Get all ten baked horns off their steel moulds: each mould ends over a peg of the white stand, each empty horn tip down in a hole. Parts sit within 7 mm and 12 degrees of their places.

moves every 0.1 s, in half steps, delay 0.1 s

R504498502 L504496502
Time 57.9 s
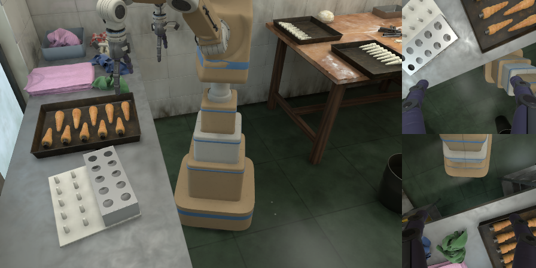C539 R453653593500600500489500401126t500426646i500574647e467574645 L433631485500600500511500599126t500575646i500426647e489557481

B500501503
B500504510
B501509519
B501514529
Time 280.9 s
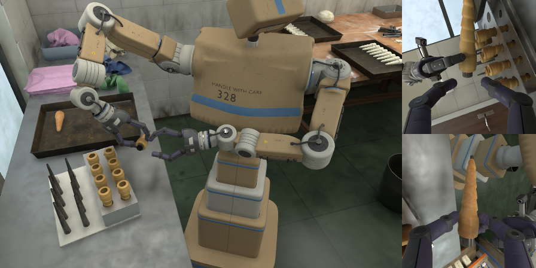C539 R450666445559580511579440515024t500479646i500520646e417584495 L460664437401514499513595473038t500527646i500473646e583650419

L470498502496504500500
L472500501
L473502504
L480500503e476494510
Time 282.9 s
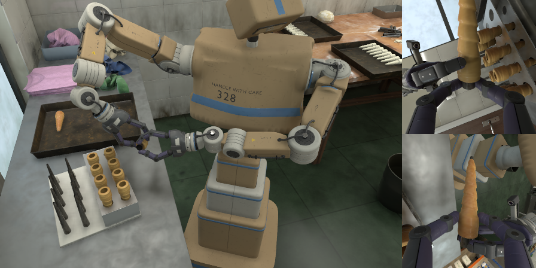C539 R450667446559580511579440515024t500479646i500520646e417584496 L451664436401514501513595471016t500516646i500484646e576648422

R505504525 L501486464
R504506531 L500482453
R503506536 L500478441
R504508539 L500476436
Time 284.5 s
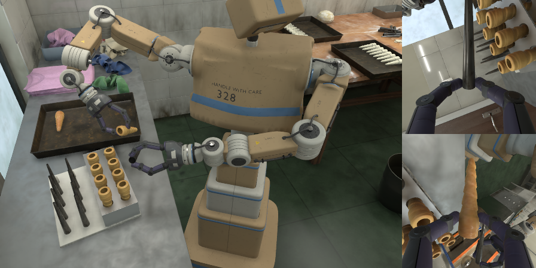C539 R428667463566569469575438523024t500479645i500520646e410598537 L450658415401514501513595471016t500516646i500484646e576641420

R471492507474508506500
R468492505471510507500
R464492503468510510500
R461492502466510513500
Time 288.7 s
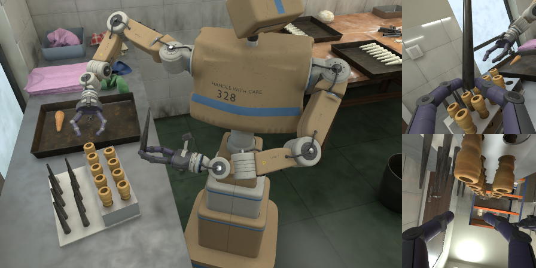C539 R404663456518529406596516523042t500469646i500528646e421609563 L457659426403491524521531593016t500516646i500483647e579663429

R569412469493484505500t500504500i500496500 L510498510540510494500
R576422468496482500500t500504500i500495500 L510498512540512494500
R582430469500480496500t500504500 L508498511534510496500
R586442471505478491500t500500501i500499500 L505498507520506497500
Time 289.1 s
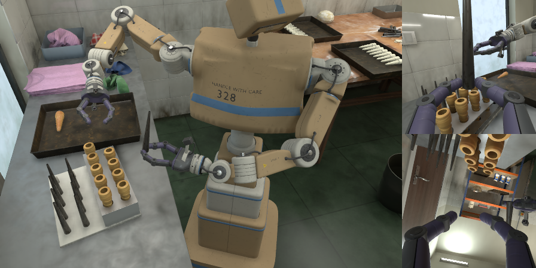C539 R420645448528526408592519534032t500474646i500523646e422606563 L458659428405487529529502596016t500516646i500483647e578664431

R589450473508476486500t500504499i500494498 L503496504507502499500
R591460474510476485500t500502500i500499500
R589468473514474487500t500503499i500496499
R581476468513476489500t500499501i500502501
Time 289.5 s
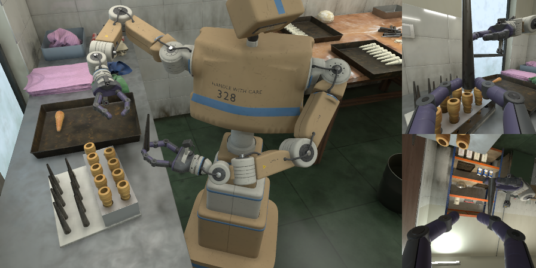C539 R439636442546529416586508550026t500477646i500520646e417605557 L458659428406486530531495595016t500516646i500483647e577664431

R567484468509478491500t500500501
R540490481505486496500 L504498502
Rt500501500
hold
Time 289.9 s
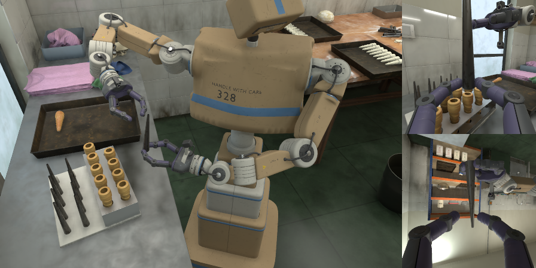C539 R451633437558532425579500561027t500477647i500521646e411608548 L458659428405486530531496595016t500516646i500483647e577665431

hold
hold
hold
hold
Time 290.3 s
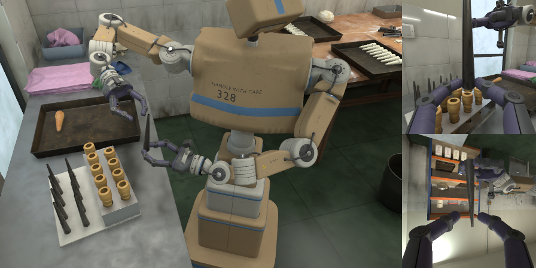C539 R450633437558531425579500561027t500478646i500521646e411608548 L458659428405486530531496595016t500516646i500483647e577665431

R502498501 L504496502
hold
hold
hold
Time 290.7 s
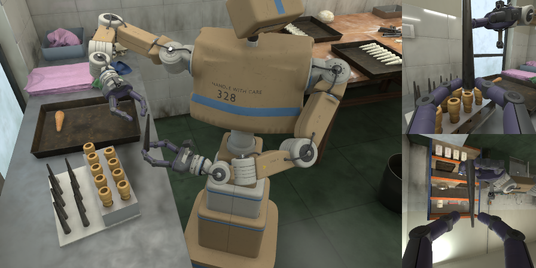C539 R450633437558531425579500561027t500478646i500521646e411608548 L458659428406486530531496595016t500516646i500483647e577665431

hold
R525502486494498508500
R542506473490494515500
R533504477
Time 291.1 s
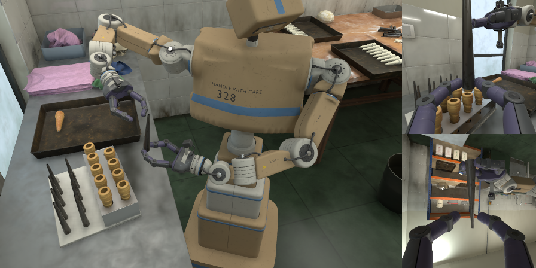C539 R453634435558532425578505562027t500478646i500521646e409610544 L458659428405486530531496595016t500516646i500483647e577665431

R517502489
R516504488
R521504482
R519506481
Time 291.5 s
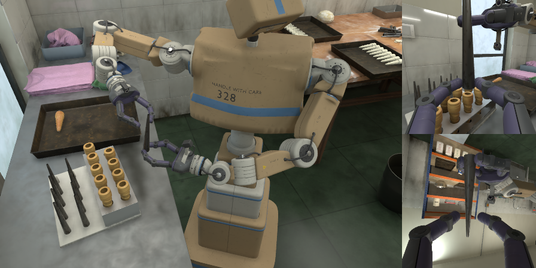C539 R458636431558532425577508563027t500478646i500521646e406614539 L458659428405486530531496595016t500516646i500483647e577665431

R515504485
R508500493
hold
R504496502
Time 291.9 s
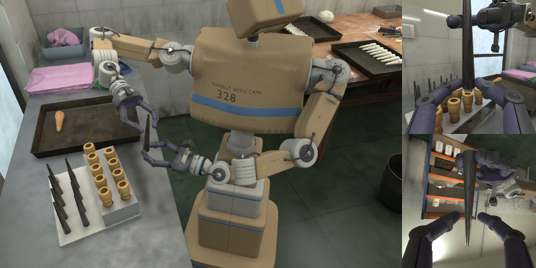C539 R460637428558532425577508563027t500478646i500521646e405616536 L458659428406486530531496595016t500516646i500483647e577665431

Rt500506500i500495500
hold
Rt500506500i500495500
Rt500506500i500495500
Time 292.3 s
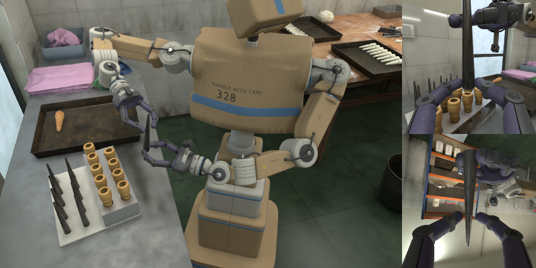C539 R460637428558532425577508563017t500484646i500517647e405616535 L458659428405486530531496595016t500516646i500483647e577665431

Rt500506500i500495500
Rt500506500i500495500
Rt500506500i500495500
Rt500503498i500496498
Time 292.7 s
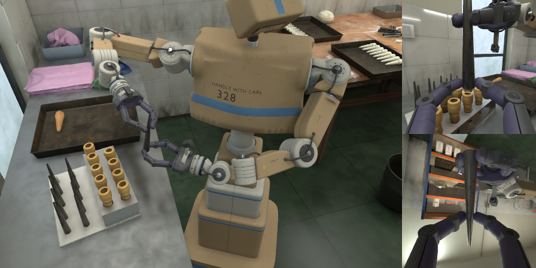C539 R460637428558532425577508563008t500489647i500514647e405616535 L458659428406486530531496595016t500516646i500483647e577665431

Rt500505497i500490496
Ri500490495
Rt500507497i500490496
hold
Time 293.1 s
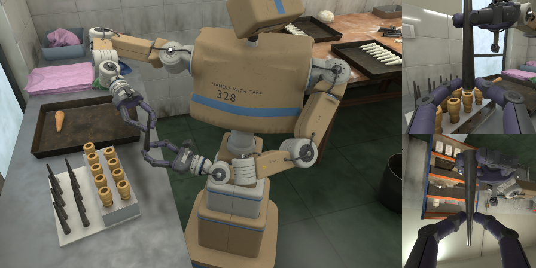C539 R460637428558532425577508563007t500489646i500513646e405616535 L458659428405486530531496595016t500516646i500483647e577665431

hold
hold
hold
R505496503
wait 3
Lt500497499i500505499
Lt500499500i500501500
Lt500502500i500498500
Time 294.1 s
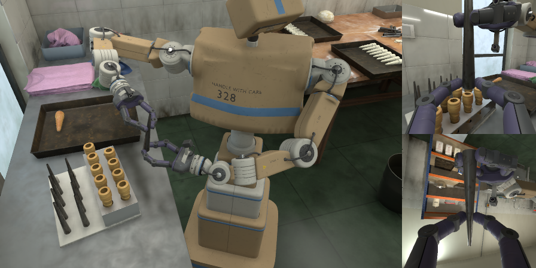C539 R460637428558532425577508563007t500489646i500513646e405616535 L458659428405486530531496595017t500516646i500483647e577665431

Lt500504500i500496500
Lt500510500i500490500
Li500492500
hold
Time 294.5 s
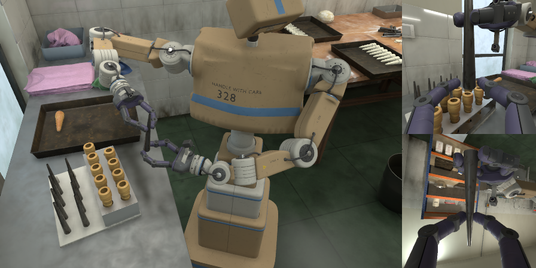C539 R460637428558532425577508563007t500489646i500513646e405616535 L458659428405486530531496595033t500525646i500475647e577665431

hold
hold
hold
R485492508497506501500 L513498500
R454484518496516503500 L531500494e527506487
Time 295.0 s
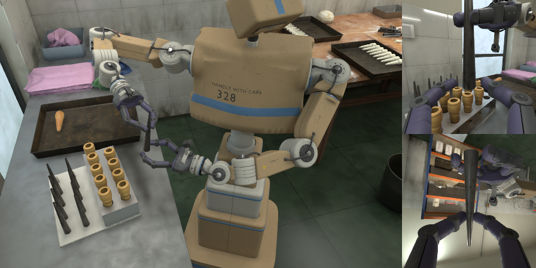C539 R458636428557531424578508562007t500489646i500513646e405615537 L459659428405486530531496595037t500527646i500473647e578665431

R429482528494524503500 L547502489
R414484533493530505500 L555504486
R405490533493534505500 L544504490
R401498533493538505500 L521500495
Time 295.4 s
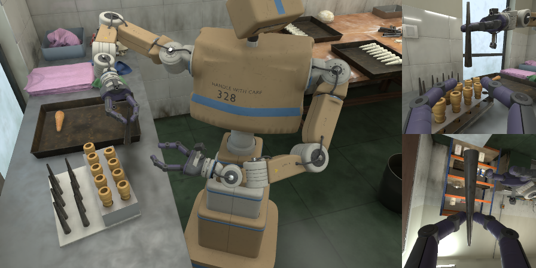C539 R440634434538529412589513543007t500489646i500513646e414605553 L469660425405486529530496595037t500527646i500473647e588668428

R394506532492540502500
R395512530492538502500
R397518527495538502500
R401526524496538500500e508514515
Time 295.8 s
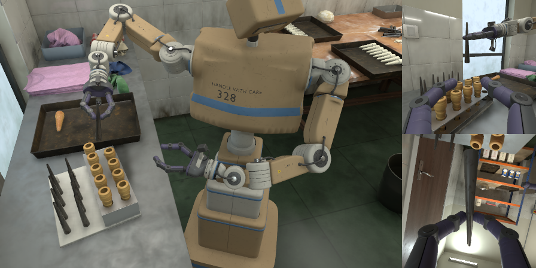C539 R415637440511525404597516515007t500489646i500513646e421604561 L469660425405486530531496595037t500527646i500473647e588668428

R403534521496536500500e496526507
R403544516495534497500e487526495
R410552511494532494500e477528483
R417560507495530493500e472534476
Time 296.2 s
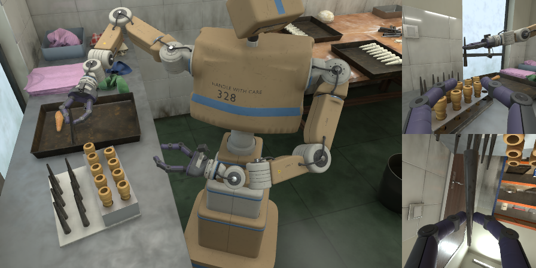C539 R393646444487521403598514490007t500489646i500513646e419609561 L469661425405486530531496595037t500527646i500473647e588668428

R424566502496528491500
R433572498494526490500
R441576496494524490500
R451578494494520490500
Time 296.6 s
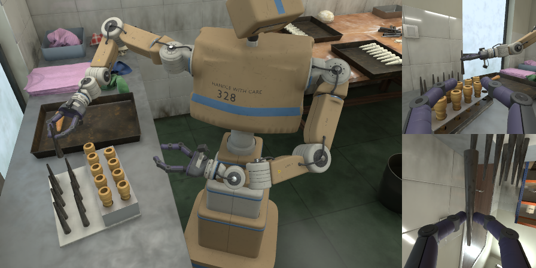C539 R376663443470519406595506471007t500489646i500513646e412617553 L469661425405486530530496595037t500527646i500473647e588668428

R458576493495516493500
R465570497497512494500
R478550499497508496500
R493520501
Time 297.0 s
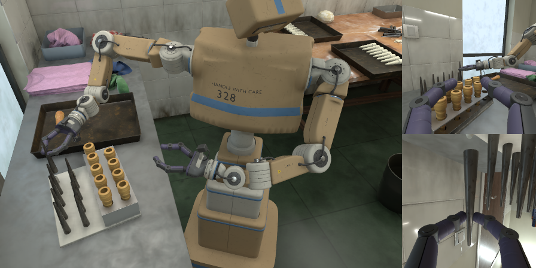C539 R368678442463517409593500462007t500489646i500513646e406624541 L469661425405486530531496595037t500527646i500473647e588668428

hold
hold
R502496501
hold
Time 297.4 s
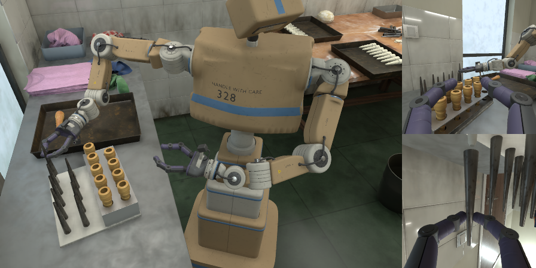C539 R368679442462517409592500462007t500489646i500513646e406625540 L469661425405486530531496595037t500527646i500473647e588668428

hold
R501500503496500498500
R500506504493500496500
R501514503
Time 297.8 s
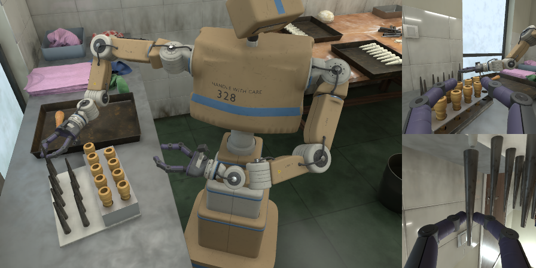C539 R367680443463516409592498462007t500489646i500513646e405626539 L469660425405486530531496595037t500527646i500473647e588668428

R504522502 L504498502497500501500
R504530500 L503496504487496502500
R504532502 L504496505476492503500
R504524502 L503496506471492503500
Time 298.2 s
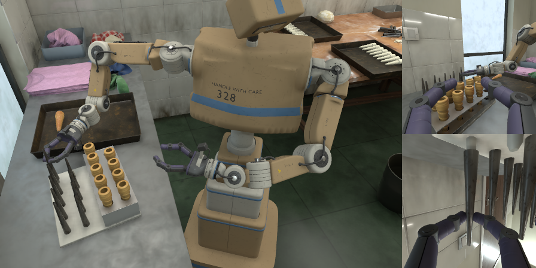C539 R367687443463515408592497462007t500489646i500513646e404629533 L469660425405488528528505596037t500527646i500473647e589668428

R504518502 L503494506471492503500
R502506501 L503494506471492503500
Rt500505498i500493498 L505494507470492502500
Rt500502499i500498499 L504494509471494503500
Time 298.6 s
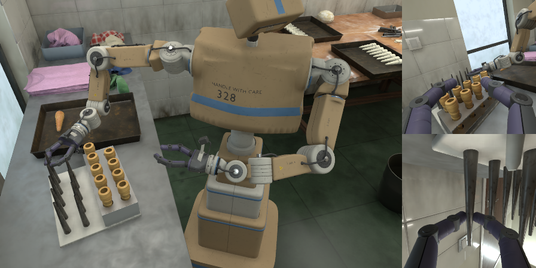C539 R367689443463515409592497462007t500489646i500513646e403631530 L469660426403493525522527594037t500527646i500473647e591668427

R503494504t500499500i500501500 L502494508471494503500
R504474518499502497500t500497500i500503500 L501494507470494502500
R506450535499502493500t500495500i500505500 L502494508470494500500
R505444559501504482500t500491500i500508500e522446573 L504492509472494501500e500496496
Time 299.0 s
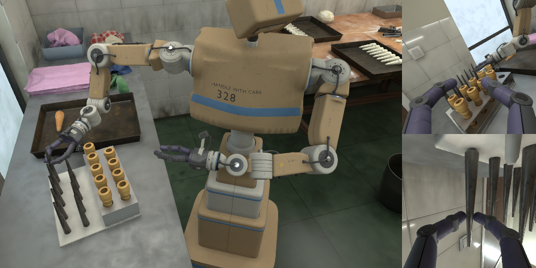C539 R367685446462516409592495460013t500486646i500515646e405627537 L469660427402497521517547586037t500527646i500473647e593667426

R501454575500506470500t500493500i500505500e529442572 L504494509472496501500e503488490
R493470580501508464500 L502496508470496500500e502484488
R488480582501512460500t500495500i500504500 L501494507470496502500
R487490579502516458500 L501494507470496502500
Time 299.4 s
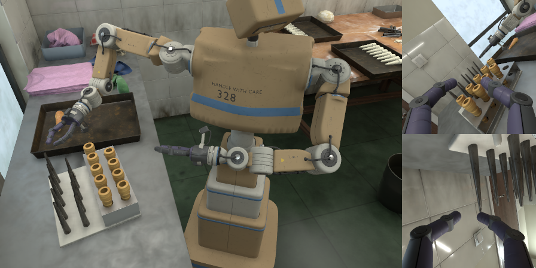C539 R366678463461527412584472454026t500478646i500521647e412614552 L469659429402500518514565574037t500527646i500473647e594665424

R487496575501520460500t500495500i500505500 L502494508470496500500
R486498569500522462500t500496500i500504500 L502494508471496498500
R486500569501522460500t500495500i500505500 L502494508470496500500
R486502565503524461500t500496500i500505500 L502494508470496500500
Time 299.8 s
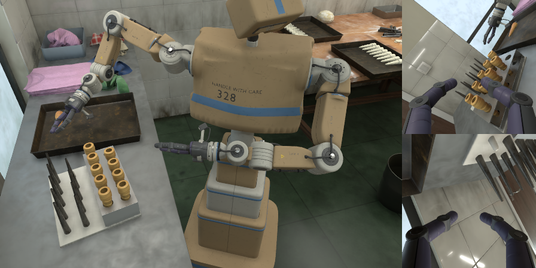C539 R362679479458540419564450442037t500472646i500526647e418606559 L469658430401504515512580558037t500527646i500473647e594663423

R485502562502526462500t500495500i500505500 L501496507470496500500
R485502562501528464500i500504500 L500496509470498500500
R483502561501528464500t500497500i500504500 L500494509471498498500
R484504559501528464500 L500494509471498498500
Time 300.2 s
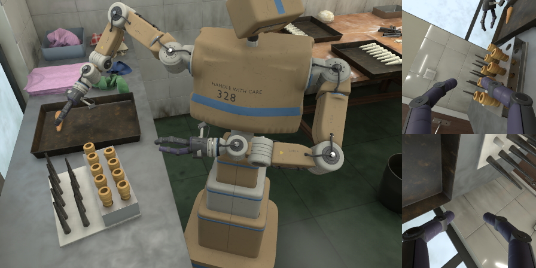C539 R358680493455553428534436431047t500468646i500531647e423600562 L468658431401508511512591539037t500527646i500473647e594661421

R485504558501532464500 L500494509470498497500e494480490
R484504559501534464500t500499500 L501496507470498497500e494478490
R483504557500532466500 L501494507471498498500
R482506559500534466500 L500494509470500497500
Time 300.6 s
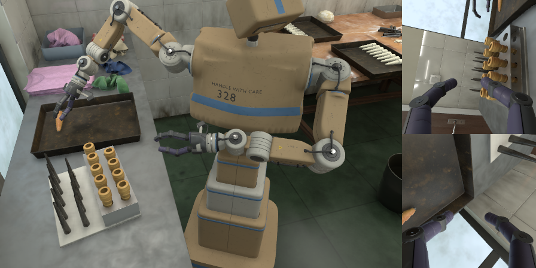C539 R354682506455566440499432427050t500467646i500533647e425597562 L468658433401512508513597518037t500527646i500473647e593657420

R480506558500536466500 L497496510470500497500
R480506558503538465500 L497496510470500497500
R480506558502540467500 L498494508470500497500
R480508559502542467500 L496494507470500497500
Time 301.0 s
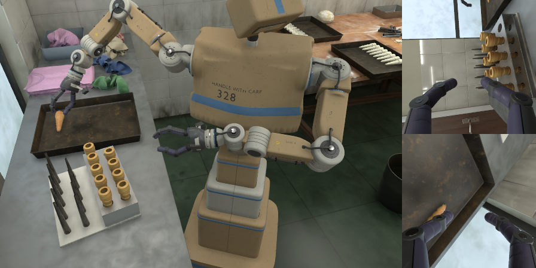C539 R349685518458577452461438432050t500466646i500533647e424595560 L467657434401515505515599495037t500527646i500473647e591654418

R479510561502542467500 L494496508471500496500
R477512560502544467500 L489496508471500496500
R474514561504544468500 L486498509472500497500
R475516559504542471500 L493498505483500498500
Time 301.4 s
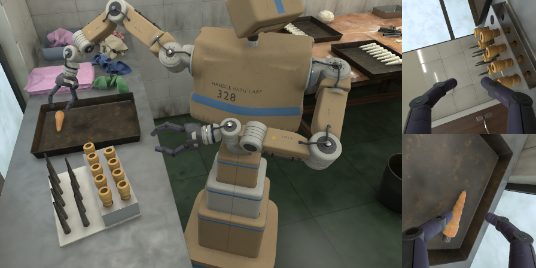C539 R344688532466588466427453450050t500466646i500533647e420598557 L464657436402519501518595474037t500527646i500473647e587650418

R476518553504538475500
R477524547503532481500
R479528539502524488500
R487518525503514495500
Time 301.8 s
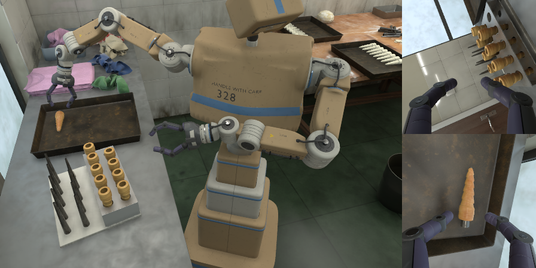C539 R338694542473593475411466469050t500466646i500533647e413606551 L464657436402519500518594471037t500527646i500473647e587650418

R498504508503504499500
hold
hold
hold
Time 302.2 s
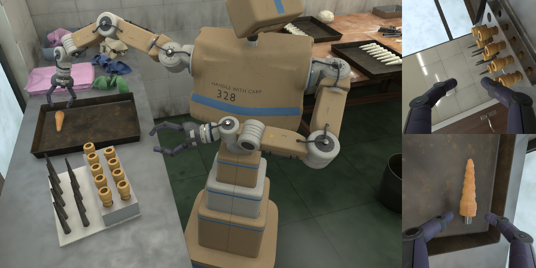C539 R338695543473594477410467470050t500466646i500533647e413607550 L464657436402519500518594472037t500527646i500473647e587650418

hold
R498514495500502500500
R495532488
R491542486
R490544488
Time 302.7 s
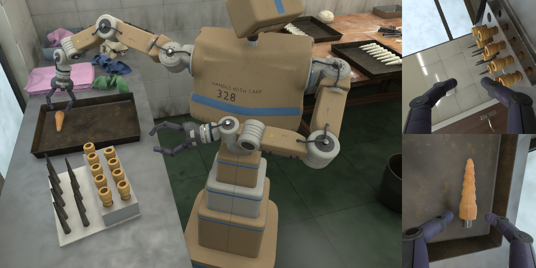C539 R337701542473594477410467471050t500466646i500533647e410613548 L464657436402519501518594472037t500527646i500473647e587650418

R491536491
R495528493
R499514497
Rt500505500i500495500
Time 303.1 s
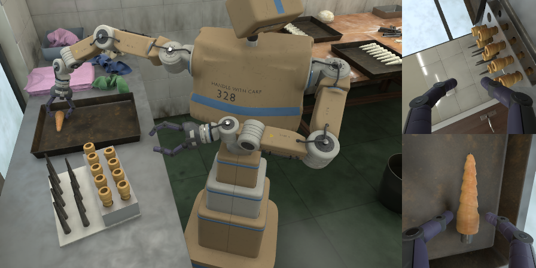C539 R334708540473594477410467471049t500467646i500533647e408619546 L464657436402519501518594472037t500527646i500473647e587650418

hold
R501500498t500504500i500495500
Rt500504500i500495500
Rt500504500i500495500
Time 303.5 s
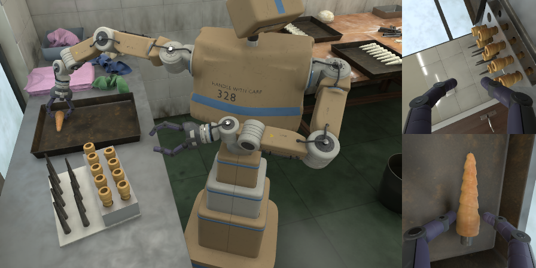C539 R334709540474594477410468471039t500473646i500528647e408619545 L463657436402519501518594472037t500527646i500473647e587650418

Rt500504501i500495500
Rt500504501i500495500
Rt500499500i500498500
Rt500502499i500495499
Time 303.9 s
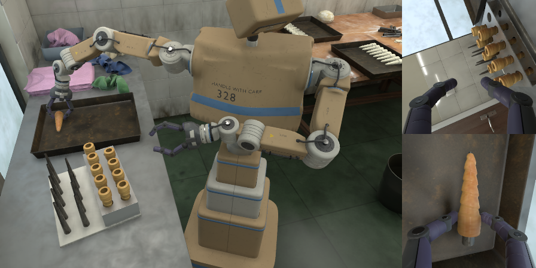C539 R334709540473594477410467471031t500476646i500524647e408619545 L463657436402519501518594472037t500527646i500473647e587650418

Rt500506498i500490497
R506492501i500491497
R515474501501498498500t500507498i500491497
R527452496502492496500
R543446480504480493500i500492498
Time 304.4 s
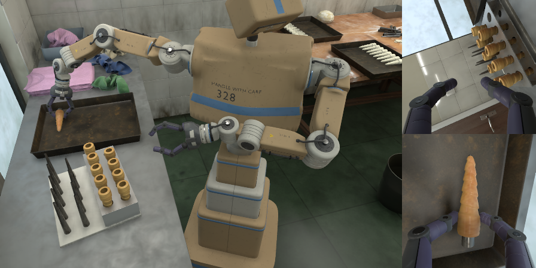C539 R337704539475594477410469469028t500478646i500522646e410614547 L463657436402519500518594472037t500527646i500473647e587650418

R555448461503466490500
R562458444502456488500
R567464434501448489500
R573470428498444490500e505454473
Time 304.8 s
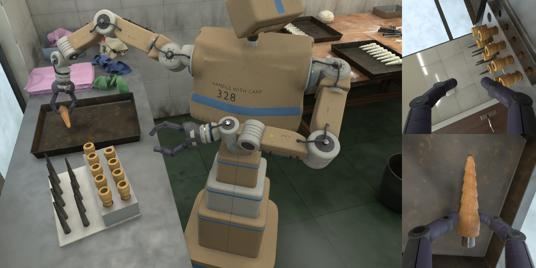C539 R350695528489596475423476441027t500478645i500522646e412601546 L463657436402519501518594472037t500527646i500473647e587650418

R575472427498444492500 Le496492498
R578474426494442494500
R575474427491442495500
R576474430490442497500
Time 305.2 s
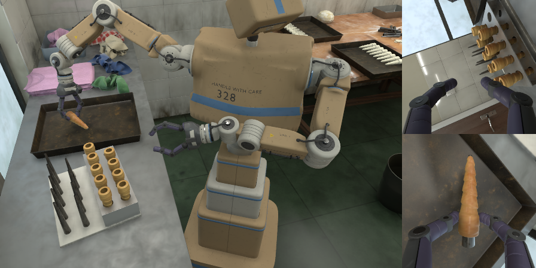C539 R366690511505596471453477415026t500478645i500521646e414591541 L464657436402519500518594472037t500527646i500473647e587649418

R577474428488442498500
R575474431488444498500
R577472432487442500500
R577470432484442500500
